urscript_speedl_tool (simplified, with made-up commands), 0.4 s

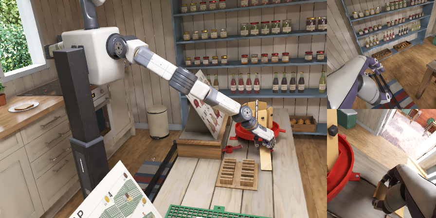R 417 683 1220, 5 99 16, 97 0 -26, 27, tips 15 17 124, 15 74 125, 7 43 68, -10 40 61, -21 40 55. L -303 365 2052, 48 86 -15, -48 12 -87, 53, tips 15 -13 124, 24 -81 126, 7 -81 125, -10 -40 66, -21 -39 60. Base. Camera 744, -4 34 94, 99 11 0

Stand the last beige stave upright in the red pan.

right: speedl(in_tool([-0.018, 0.021, -0.169, -0.05, -0.03, 0.33]), a=5)
right: rq_move(224)
right: set_thumb([0.000, 0.000, 0.000])
right: set_index([0.000, 0.000, 0.000])
right: set_middle([0.000, 0.000, 0.000])
right: set_ring([-0.002, 0.002, -0.001])
right: set_little([0.000, 0.000, 0.000])
left: speedl(in_tool([0.000, 0.000, 0.000, 0.00, 0.00, 0.00]), a=5)
left: rq_move(114)
left: set_thumb([0.000, 0.000, 0.000])
left: set_index([0.000, 0.000, 0.000])
left: set_middle([0.000, 0.000, 0.000])
left: set_ring([0.000, 0.000, 0.000])
left: set_little([0.000, 0.000, 0.000])
set_base([0.000, 0.000, 0.000])
